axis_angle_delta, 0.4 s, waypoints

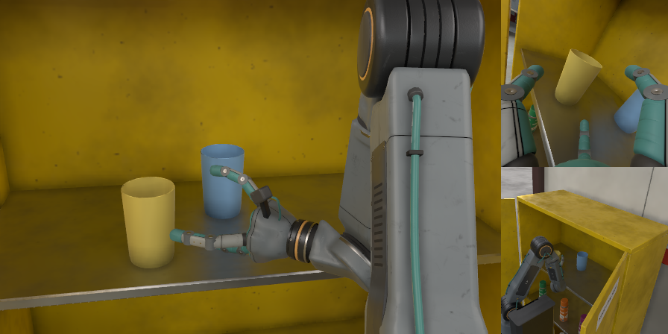R 191 -444 97, 79 -61 -1, -61 -79 -4, 131, tips 0 -74 147, 64 37 147, -64 37 146. Camera 263 258 459, -18 -91 -37, -98 19 2

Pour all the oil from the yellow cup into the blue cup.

position: 1.8 -1.7 -0.4; rotation: -0.08 -0.06 -1.00 0.2; gripper: 13.2; thumb: 0.0 0.0 0.0; index: 0.0 0.0 0.0; middle: 0.0 0.0 0.0
